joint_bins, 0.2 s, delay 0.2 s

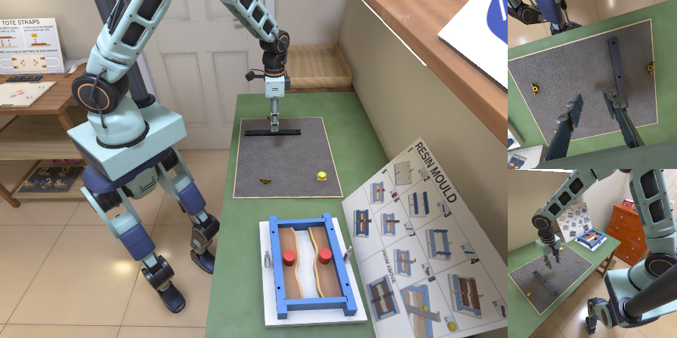R joints -40 38 29 105 -27 43 44, 255 432 130, 1 0 -100, -64 77 -1, 46. Torso joints 404. Base. Camera 765 -234 709, -49 52 -70, 76 65 -4

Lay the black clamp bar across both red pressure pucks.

113 141 122 120 124 122 141 86 128 128 128 128
